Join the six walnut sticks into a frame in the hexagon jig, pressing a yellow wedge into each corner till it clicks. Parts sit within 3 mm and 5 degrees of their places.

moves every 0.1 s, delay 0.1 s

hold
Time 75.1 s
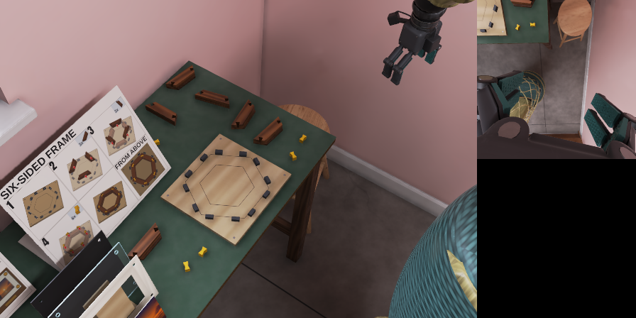C554 R610747503500600499580500560112e612611412

Re505498502
Re513495505
hold
Re507498502
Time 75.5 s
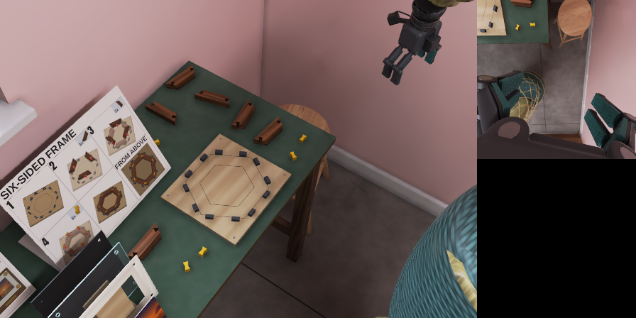C554 R610747503500600500580500560112e615610413

hold
hold
hold
hold
B501500504
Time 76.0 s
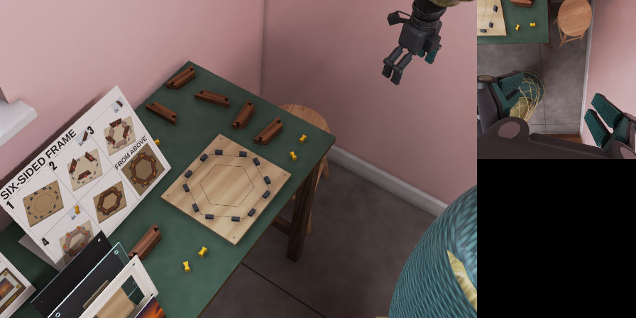C554 R610747503500600500580500560112e616610414

B502500514
B505500527
R498500499 B507500541
R497500500 B509500552
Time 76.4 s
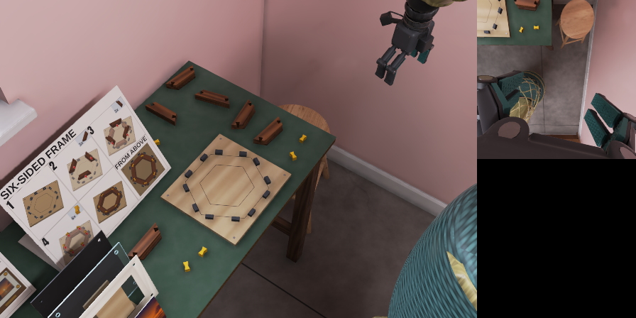C554 R604747503500600500578500563112e613609414

B511501562
B513501569
R498500499 B513501573
B513501575
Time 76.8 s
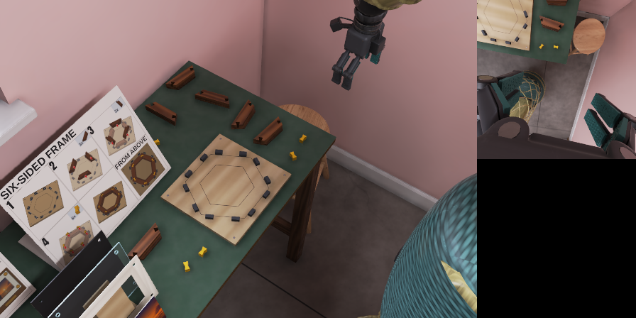C554 R572747500500600500565500576112e598610414

B514501574
B513501570
B511501563
B510501554
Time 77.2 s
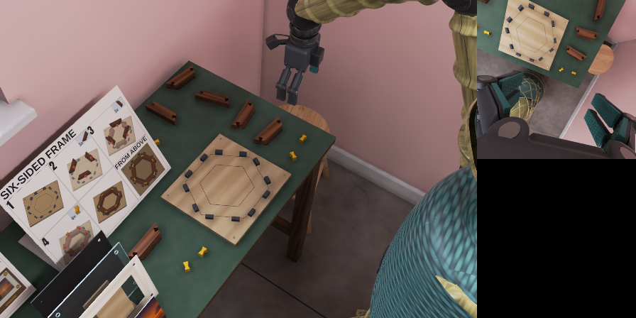C554 R536747488501600500547500588112e580610409

R502499500 B508500543
B506500530
R502500501 B503500517
R502500501
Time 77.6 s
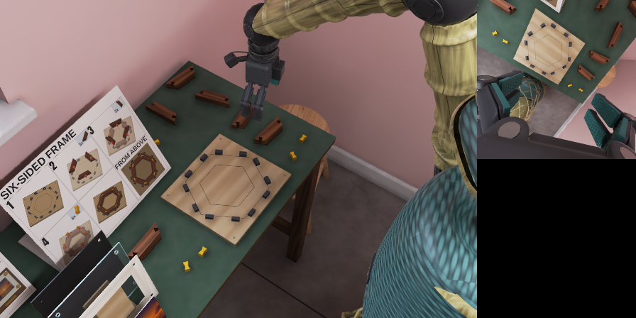C554 R516747477501600500535500594112e569610405

hold
R501499500
hold
hold
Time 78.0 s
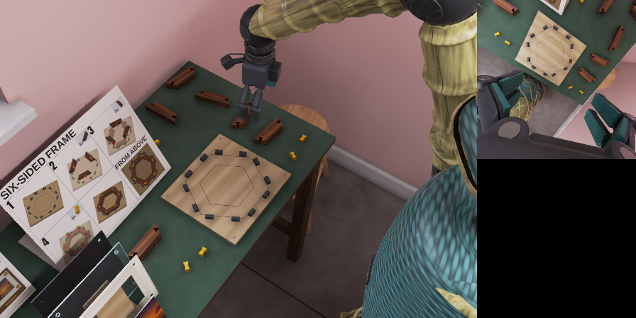C554 R515747476501600500534500594112e569610405

hold
R502508506500495500460
R504518513500490500460
R506529521500484500460
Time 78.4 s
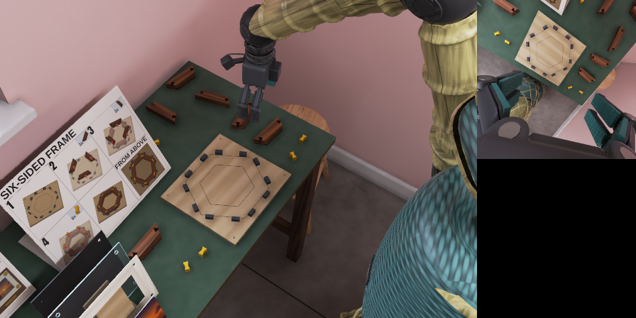C554 R515748477501600500531500595112e569609407

R507537526500480500460
R508541528500477500478
R508542529501476500500
R509542530501476501500
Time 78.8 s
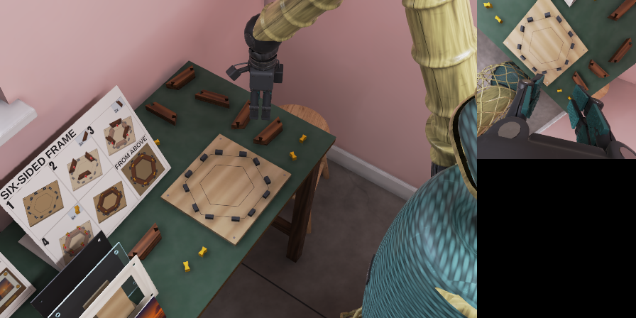C554 R518763487501600499503501600052e566612430

R509542530501476501500e493519558
R509542530501476500500
R509542530501476500500
R508542530501476501500
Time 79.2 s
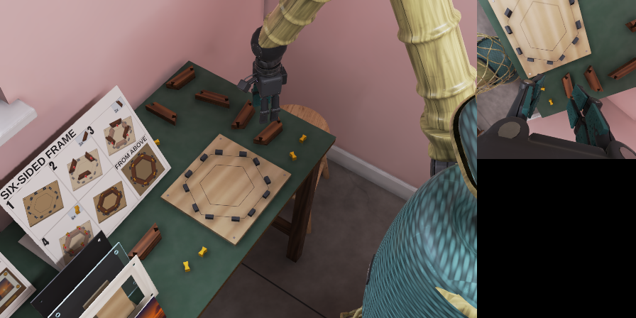C554 R522781500501600499468501595052e563620456

R509542529501476501500
R508542527501478500500
R507540524501480500500
R505535518501485500500
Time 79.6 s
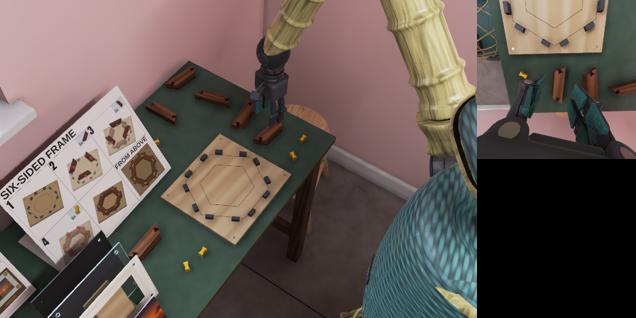C554 R526800513500600499437501578052e562633479

R503528512501490501500
R501519506501495501500
R501511501
R500505499
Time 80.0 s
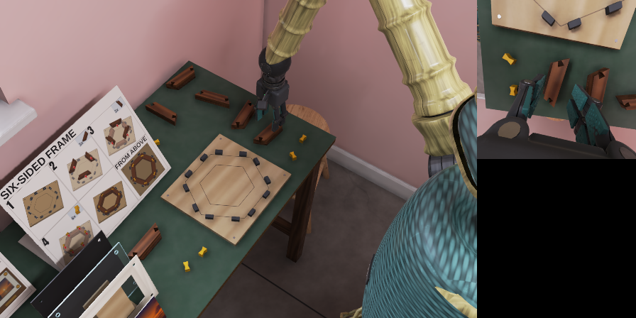C554 R527813519500600500425500567052e561643490

R500501499500500500500
hold
hold
hold
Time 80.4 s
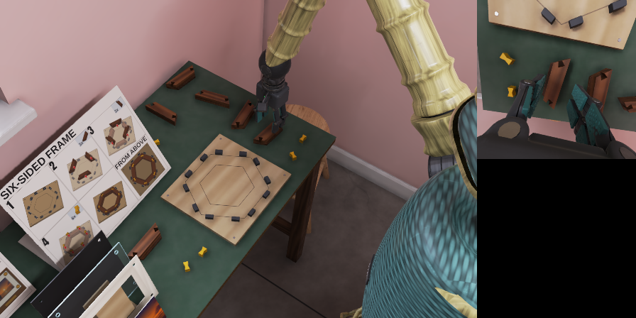C554 R527814519500600500425500567052e560644491

hold
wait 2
R499500499
hold
R500499499
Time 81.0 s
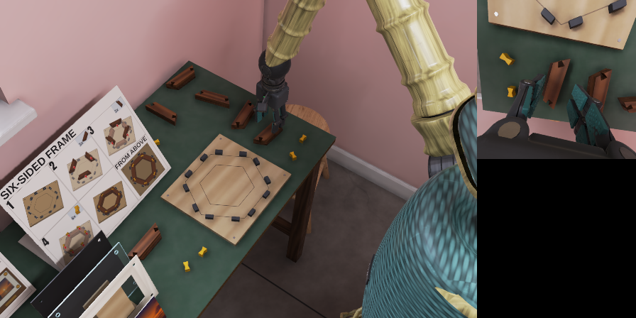C554 R527814518500600500425500567052e560644491

hold
hold
R500509497
R501517495500499500500
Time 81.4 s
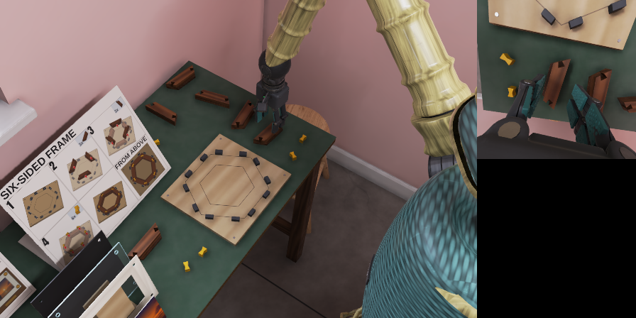C554 R527814518500600500425500567052e560643491

R501520496
R500517498
R500510499
R500504499
